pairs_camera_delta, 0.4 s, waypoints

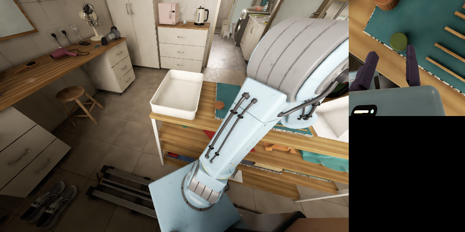R 351 -15 578, -31 -4 95, 90 -32 28, 50. Base. Camera 493, 0 -66 -75

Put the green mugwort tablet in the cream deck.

position x=-11 y=+3 z=+39 rotation rx=+0.9 ry=-0.2 rz=+0.0 | base forward=+0 left=+0 turn_left=+0.0
